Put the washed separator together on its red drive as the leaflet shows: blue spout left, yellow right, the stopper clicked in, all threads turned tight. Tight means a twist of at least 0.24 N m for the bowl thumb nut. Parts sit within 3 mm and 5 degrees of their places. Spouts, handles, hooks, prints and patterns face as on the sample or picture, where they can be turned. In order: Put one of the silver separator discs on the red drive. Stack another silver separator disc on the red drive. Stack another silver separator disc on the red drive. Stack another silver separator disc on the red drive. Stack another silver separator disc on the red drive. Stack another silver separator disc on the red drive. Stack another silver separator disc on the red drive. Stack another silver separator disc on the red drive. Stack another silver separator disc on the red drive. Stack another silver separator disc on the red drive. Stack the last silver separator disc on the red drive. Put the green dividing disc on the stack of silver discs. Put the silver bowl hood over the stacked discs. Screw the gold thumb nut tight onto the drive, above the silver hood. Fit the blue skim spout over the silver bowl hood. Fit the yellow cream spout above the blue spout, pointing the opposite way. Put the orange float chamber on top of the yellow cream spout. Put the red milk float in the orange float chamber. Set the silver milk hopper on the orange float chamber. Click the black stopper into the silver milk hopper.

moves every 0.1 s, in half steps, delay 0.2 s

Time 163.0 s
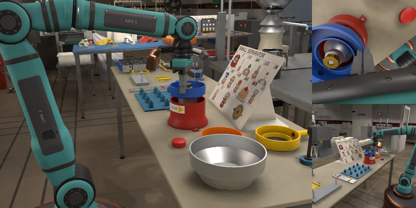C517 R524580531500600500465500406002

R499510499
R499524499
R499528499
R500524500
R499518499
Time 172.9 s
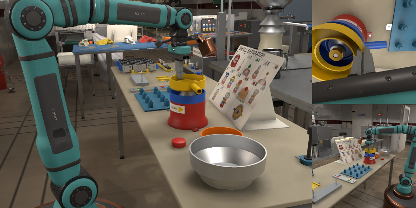C517 R523573562500600500459499591002

hold
hold
R500498497499500499500
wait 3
R499508499
R499518499
R499522499
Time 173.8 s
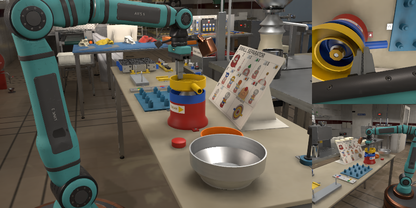C517 R523574562500600500459500591002

R500520500
R500516500
R499512499
R499506499
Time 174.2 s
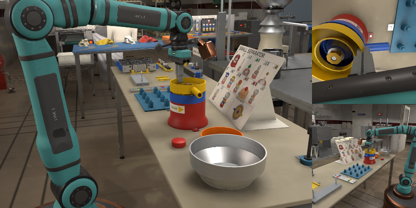C517 R523578562500600500459500591002

hold
hold
R499498499
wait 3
R499498499500500500522
hold
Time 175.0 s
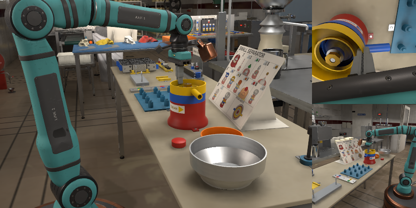C517 R523579562500600500459500591002

hold
hold
hold
R497482500
R499462499
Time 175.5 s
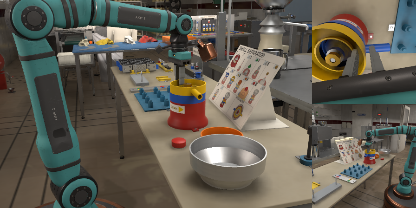C517 R523579562500600500459500591024

R508438483500508500500
R524422462500518500500
R546434433500534500500
R563460410500548500500
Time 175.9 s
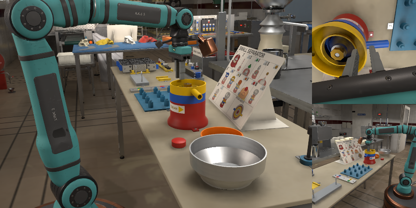C517 R525570559500600500463500593024

R573486395499556499500
R577496388499558499500
R576502386499560499500
R577506385499560499500
